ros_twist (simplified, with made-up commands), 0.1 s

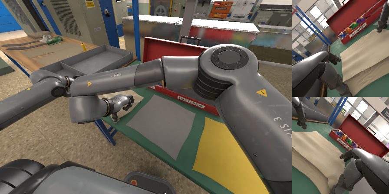R 388 202 24, 19 -6 -98, 93 -29 20, 96, tips 16 -16 121, 29 106 123, 6 107 125, -13 41 67. L 459 409 25, 19 -6 -98, -94 28 -20, 96, tips 17 11 122, 29 -106 123, 6 -107 124, -13 -40 67. Base. Head 14 46. Camera 129 19 418, 68 17 -72, 25 -97 0

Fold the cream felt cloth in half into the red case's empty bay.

right_twist: {linear: {x: -0.002, y: -0.002, z: 0.022}, angular: {x: 0.00, y: 0.00, z: 0.00}}
right_gripper: {position: 0.096}
right_thumb: {thumb_x: 0.000, thumb_y: 0.000, thumb_z: 0.000}
right_index: {index_x: 0.000, index_y: 0.000, index_z: 0.000}
right_middle: {middle_x: 0.000, middle_y: 0.000, middle_z: 0.000}
right_ring: {ring_x: 0.000, ring_y: 0.000, ring_z: 0.000}
left_twist: {linear: {x: 0.002, y: 0.002, z: 0.028}, angular: {x: 0.00, y: 0.00, z: 0.00}}
left_gripper: {position: 0.096}
left_thumb: {thumb_x: 0.000, thumb_y: 0.000, thumb_z: 0.000}
left_index: {index_x: 0.000, index_y: 0.000, index_z: 0.000}
left_middle: {middle_x: 0.000, middle_y: 0.000, middle_z: 0.000}
left_ring: {ring_x: 0.000, ring_y: 0.000, ring_z: 0.000}
cmd_vel: {linear: {x: 0.000, y: 0.000}, angular: {z: 0.00}}
head: {pan: 0.00, tilt: 0.00}
